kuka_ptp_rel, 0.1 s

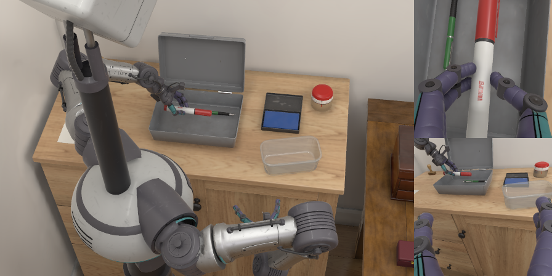R joints 113 32 0 134 -82 71 67, 262 -91 189, 47 87 -15, 87 -49 -5, 83, tips 0 -50 96, 8 49 97, -8 49 97. L joints 79 80 68 91 113 28 -143, 344 349 82, 45 -31 -84, -68 -73 -10, 10, tips 0 10 95, 8 -11 96, -8 -12 97. Torso joints 387. Camera -297 -785 1531, 34 54 -77, 81 -58 -5

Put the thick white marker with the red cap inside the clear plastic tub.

L: PTP_REL {A1 2.38, A2 -1.67, A3 0.33, A4 1.03, A5 -2.62, A6 1.94, A7 7.85}
L: GRIP(0.0)
